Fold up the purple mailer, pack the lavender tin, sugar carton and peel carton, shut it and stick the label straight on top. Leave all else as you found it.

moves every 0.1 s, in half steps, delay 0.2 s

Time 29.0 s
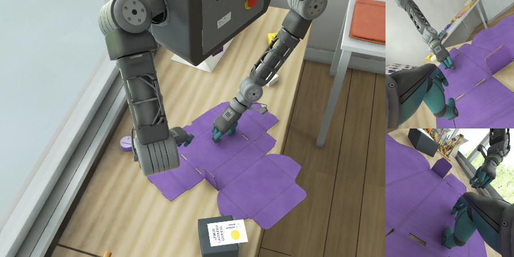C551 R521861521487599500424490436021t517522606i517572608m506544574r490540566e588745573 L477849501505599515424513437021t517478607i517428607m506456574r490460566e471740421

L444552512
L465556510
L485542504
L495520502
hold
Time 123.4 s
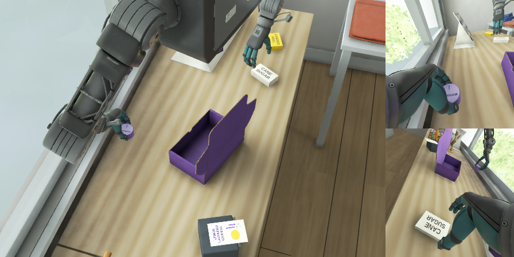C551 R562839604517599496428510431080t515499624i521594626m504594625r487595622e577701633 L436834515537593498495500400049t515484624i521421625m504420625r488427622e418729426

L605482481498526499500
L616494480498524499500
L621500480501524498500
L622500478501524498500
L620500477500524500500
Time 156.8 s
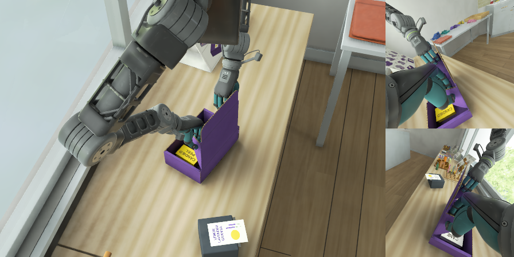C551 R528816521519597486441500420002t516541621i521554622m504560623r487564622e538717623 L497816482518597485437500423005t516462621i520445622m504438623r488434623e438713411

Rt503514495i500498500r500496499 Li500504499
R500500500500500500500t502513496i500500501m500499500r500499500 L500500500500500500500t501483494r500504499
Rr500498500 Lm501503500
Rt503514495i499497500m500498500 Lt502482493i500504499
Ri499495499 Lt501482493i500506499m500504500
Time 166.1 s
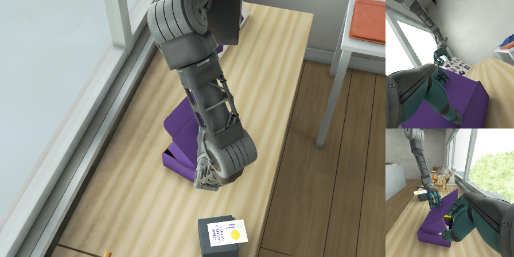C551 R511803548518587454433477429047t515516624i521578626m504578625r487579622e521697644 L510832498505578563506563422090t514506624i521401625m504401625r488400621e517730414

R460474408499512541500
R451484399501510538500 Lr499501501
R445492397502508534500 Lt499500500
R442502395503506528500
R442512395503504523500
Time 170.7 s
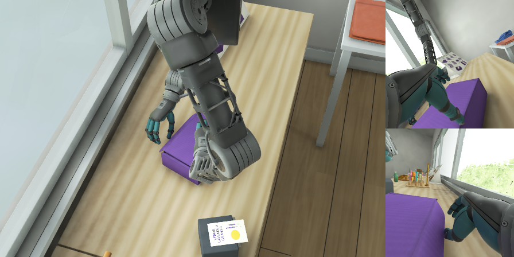C551 R470852515506585447427467440046t509519624i521579626m504579625r487580622e495741592 L508833500508584554506554416091t517507625i521401625m504401625r488401622e519729413

R525472487t511491500 Lt484498498
R527450488498504510500t513494501e537488549 L489506506
R514436498496506518500t511498501 Lt485498498
R513432501495506520500t509500500 L489502506509502504500
R512436497497506516500t508502500 L491500500509502504500t488499499
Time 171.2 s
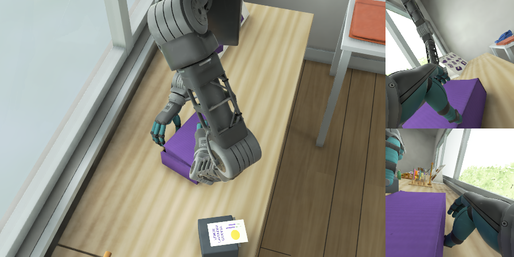C551 R473848512500585447429463440058t513506625i521579626m504579625r487580622e501739599 L508833500508583555505555417089t512505624i521401625m504401625r488401622e519729414

R509454495500504511500t507503500 Lt489499499
R507478494t507504500 Lt491498499
Rt507504500 Lt493498499
Rt507504500 Lt494498500
Rt506505500 Lt494498500
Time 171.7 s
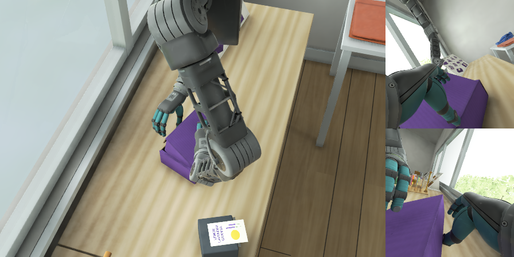C551 R474837513490584447432455442055t515509625i521579626m504579625r487580622e508737606 L508832500507581558505557418090t510506624i521401625m504401625r488401622e519729414

Rt506505500 Lt495497500
R506498492499502502500t506506499 L490502502t495497500
R518494488503508508500 L483504508497508503500t496497500
R531492485506514511500t506505500 L478506514490514502500t496497500
R531494485506510507500 L480508515483512503500t496496500
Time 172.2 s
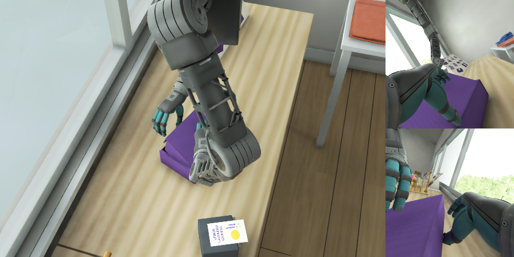C551 R474837513489584447432455442051t515513624i521579626m504579625r487580622e510737605 L508832500507582557504557418091t512507624i521401625m504401625r488401622e518730414

R524498486 L486510516480508504500
R516500488500502500500t513500501 L491512516480506506500t489494500
R515498485t515500500 L491512516478504505500t487493500r499500500e464506488
Rt517500500 L490516517472504505500t486492500e445510486
R509498491t519499500 L488518517470504504500t485490501
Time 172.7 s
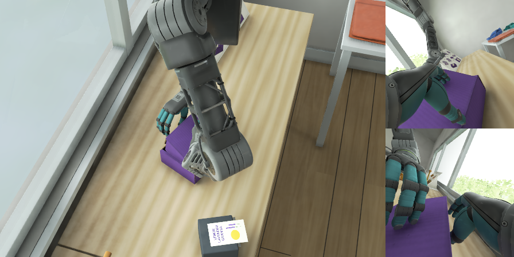C551 R477836512481585451432453444048t508517624i521579626m504579625r487580622e517737603 L507835503510591540498540408094t520510623i521401625m504401625r488400622e513730410

R499496502t521500501 L486518518474502504500r497504501
R489492510t522501501 L488526517481502503500t491493500r497503502
R479488517t521501500 L491528525482500501500t497496500m497497500r495503503
R476484520t517501499 L493532516480500500500t499498500r496503503
R476484520 L495532515481500498500t502500500r496503503
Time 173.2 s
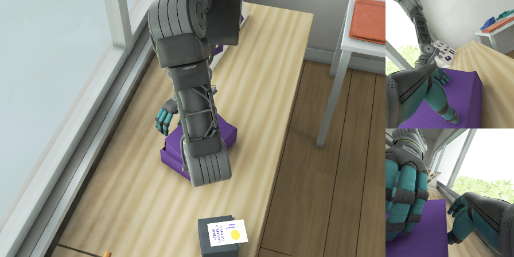C551 R474836514482585451431453444050t518514624i521579626m504579625r487580622e515736606 L506834506508596526495527404084t507501624i521401625m505402625r491399619e499731407

R482484516 L500540500477500497500t507504500r495504503e322516569
R485486515t503500500 L498548486471500496500t508505500m498500501e342510583
R485486515t500499501 L494550480469500497500m499501501r495508504e376506582
R485486515t497498501 L489550484465502500500r495511504e406506583
R483482514t490499501 L498526499468504499500t502501500m501502500r500502500
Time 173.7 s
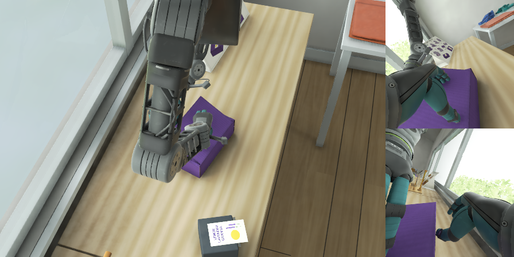C551 R470833518482585451431454445048t528516624i521579626m504579625r487580622e513734610 L506837506507598516495517402090t514504624i521401625m503398625r487397621e466734417

R486482511t489500500 L498520495470504500500r502498499
Rt491500500 L500516491480502500500r503496498
R499496502 L500516489487500499500m501502502
hold
Lm501502503
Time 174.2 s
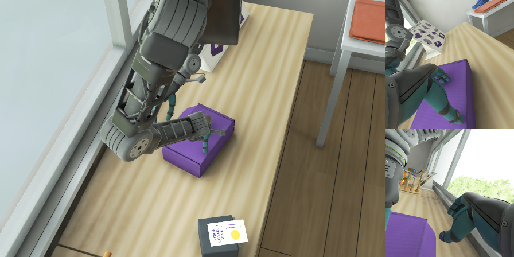C551 R467829520482585451431454445050t515515625i521579626m504579625r487580622e513732613 L505839507506600498492499400091t515506624i521401625m503399623r487400622e455733429

Lm501503503
Lm501503504
L503518488m501504504
hold
hold
R503500499
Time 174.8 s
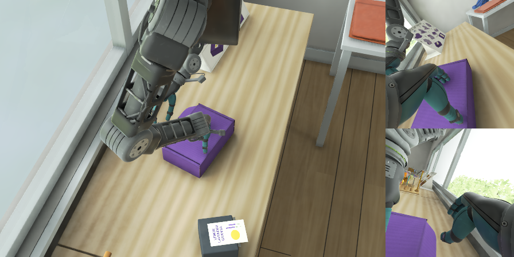C551 R466829520482585451431453445050t515514625i521579626m504579625r487580622e513733613 L505839507506600499493499400091t515506624i521401625m504399624r488400621e455733429

Lm500504503
Lm500505504
hold
hold
R500504500498498499500
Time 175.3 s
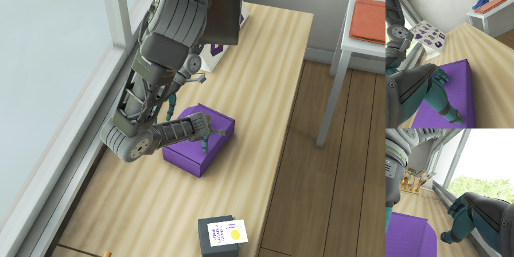C551 R467829520482585451431453445050t515514625i521579626m504579625r487580622e513733613 L505839507506600499493500400091t515506624i521401625m504400626r488400621e455733428

R497520507492492494500
R492538518485486489500
R493544521487486490500
R501540512491490491500 Lm501505502
R512534497
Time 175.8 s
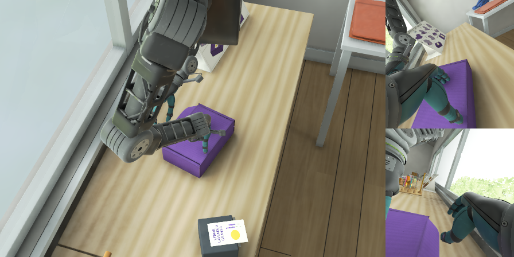C551 R466835523490582443433453443050t515514625i521579626m504579625r487580622e502734612 L505839507506600500493500400091t515506624i521401625m504400626r488400621e455733428

R512530492 L503516488
R511518494 L504492486493498497500
L503468488499498497500
R500500500 L504462495512496497500m500503500
L504470502525494498500m500498498
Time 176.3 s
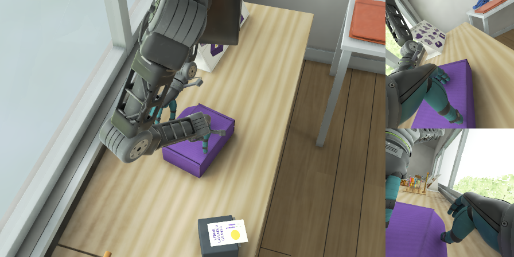C551 R468841522493581442433453443050t515515625i521579626m504579625r487580622e500737607 L505835506507600501494501400088t515506624i521401625m505405628r488400621e454732426

L506484496529492498500m500496498
L504488495529494500500
L500492496526494501500e560498454
L502494496526494501500e535498476
L503494499527494499500e511500494
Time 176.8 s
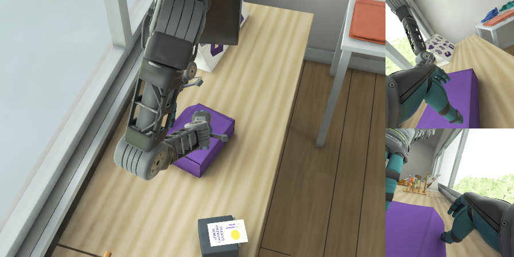C551 R469841522493581442433453443050t515515625i521579626m504579625r487580622e500736607 L506831506507597523499523403090t515506624i521401625m504401626r488400621e468731412

L505490502529494498500
L505488502533494499500
L504488502535494500500
L506490501536494498500
L504492502527494499500
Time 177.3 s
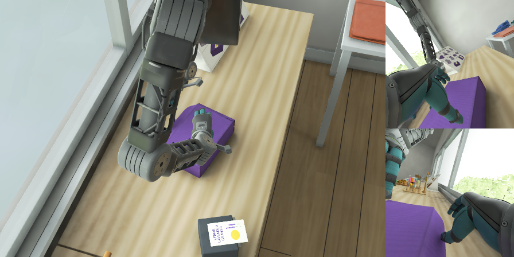C551 R468841522493581442433453443050t515515625i521579626m504579625r487580622e500736607 L506829507505588547504547412090t515506624i521401625m504401626r488400621e466732414

hold
hold
hold
hold
hold
Rt501499499 L498510499
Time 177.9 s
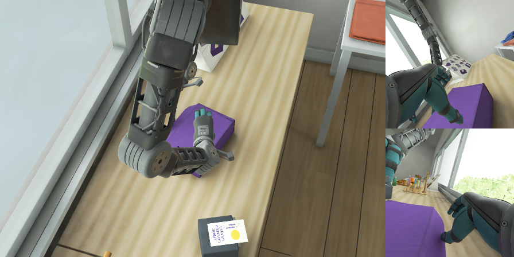C551 R468841522493581442433453443050t515515625i521579626m504579625r487580622e500736607 L507827508504582557507557418090t515506624i521401625m504401626r488400621e467734417

L497520501e509508510
L497524501e514510513
L499524502e517510512
L499524502e513510515
L499522502e510510517
R503500499t500500501 L496518498500500500500e505506513
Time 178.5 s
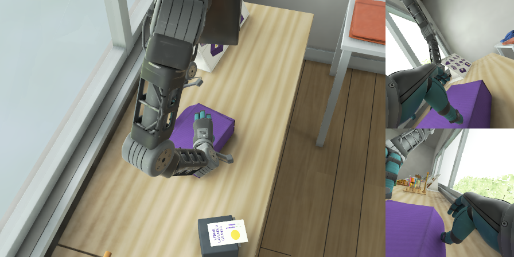C551 R468841522493581442433453443050t515514624i521579626m504579625r487580622e500737607 L507832508504582558507557418090t515506624i521401625m504401626r488400621e470736420

R505502498499500497500
R505512498496498485500
R502522496492494470500 L498514505t500504500
R497530497490494463500 Lt501505499
R499532497492494464500 Lt501506499
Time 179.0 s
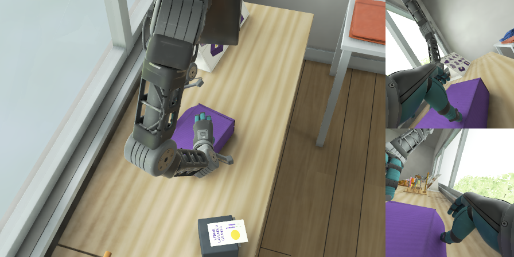C551 R470842521499580440430456443050t515515625i521579626m504579625r487580622e496737604 L507833508505583556507556417086t515502625i521401625m504401626r488400621e470736419

R503534497499494478500 Lt500506499
R507536494509494495500t501494500 Lt500506499
R512538492513496506500t501491501 Lt500507498
R518538493511498509500t501488501 Lt500507498
R525534487t501484502 L500514500t500507498
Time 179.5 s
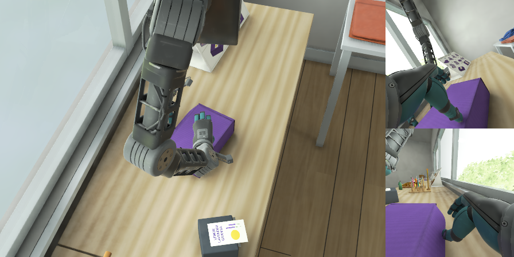C551 R468849521517578440426469440041t515524623i521579626m504579625r487580622e489739597 L506833508505583555507555417088t515504625i521401625m504401626r488400621e470735419

R536526483t502481502
R530496483500500504500t504484501 L500512500
R525466487499502506500t508491501 L499510502t499508498
R521444492497506512500t510495501 L500508500
R514434498495508515500t509499501e538478572
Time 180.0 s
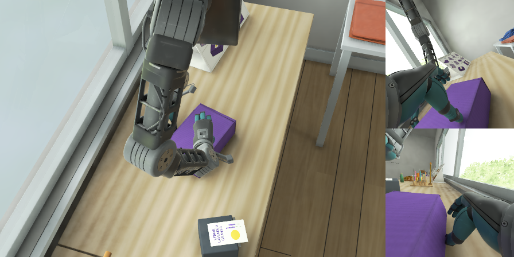C551 R471853519513582444429468437057t510508624i521579626m504579625r487580622e492740595 L507832508505583555507555417089t516505625i521401625m504401626r488400621e470735419

R510430502496508518500t508502500e540476568 L498510499508500501500t499508498
R511436500499506517500t507503500 L496510498
R509458500t506504500 L498512499508500501500t499509498
Rt505504500 L496514500
Rt505504500 Lt499509498
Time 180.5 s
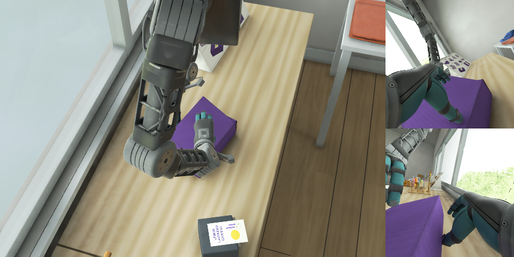C551 R473838518500581442431458442055t515509625i521579626m504579625r487580622e501735610 L507831507505582556507556418089t516505625i521401625m504401626r488400621e470735418

hold
R503496497t504504500 L496516500t498509497
Rt504504499 Lt498509497
Rt504504499
Rt504504500 Lt498509497
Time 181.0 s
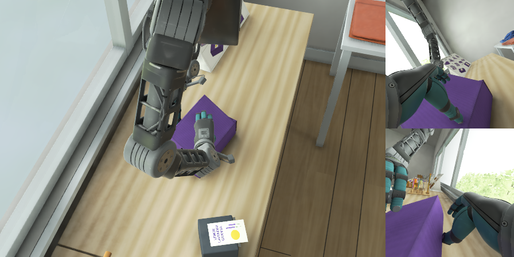C551 R473837518499581442431458442053t516512625i521579626m504579625r487580622e501735610 L507831508505582557507557418089t515505625i521401625m504401626r488400621e470735418

R517496490502502505500t503504500 L497518501502502501500t498509497
R542492479506506511500 L502518501497506501500
R550492476507506510500 L503520503490508502500
R534496482 L499522506484506502500t499510498
R512498492t503499501 L493520510481502503500
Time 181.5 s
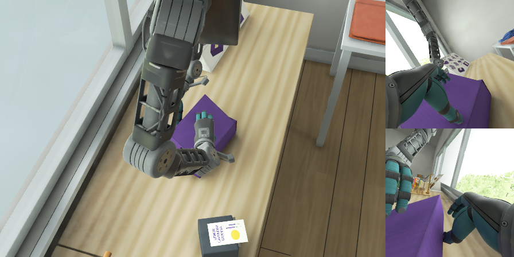C551 R478836516494582444432456442048t515516624i521579626m504579625r487580622e508735609 L508831508506584554505554416090t515506624i521401625m504401626r488400621e469735417

R509500495t503498501 L491518509479502502500t496505498
Rt504499500 L495520511475502502500t494501499r499501501
R503500499t504499500 L492524512469502501500t493499500r499502501
R490496507 L494524508471502500500t492497500e560504489
R481490513t505499500 L496520505478504499500t491495501r499503501e557504495
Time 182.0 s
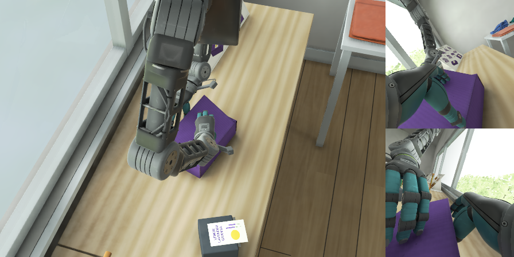C551 R481836515493583445432456442049t514516624i521579626m504579625r487580622e510736608 L509835509507593536503536407096t519513622i521401625m504401626r488398621e477735414

R471486520500502500500t506499500 L496514509487504501500t491494501m499500500e513506510
R465486524t506499500 L495514506487504501500t491493501r500504501e458508525
R466484522 L488518508483502503500t493492501r500504501
R465482524t499500500 L486520507479504502500t495490502e437508542
R470482519t496500500 L487520510479504502500t494490502m500501500r500499500e451508546
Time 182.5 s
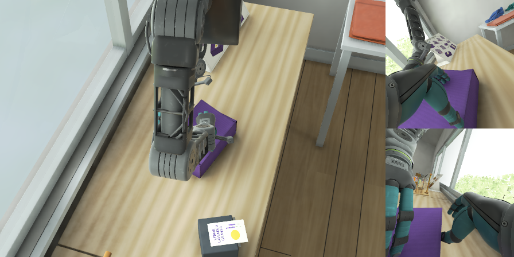C551 R473834520493583444431456443051t519514624i521579626m504579625r487580622e506733613 L509838510508598516502516401096t515512623i521401625m504400625r487401622e476736417

R473480516 L488518508478504501500t494489502
R479480513 L490516507475504502500t494488502m500502500
R489486510 L494512504480504500500
R494492504 Lt498493501
Lt503502500m499498502
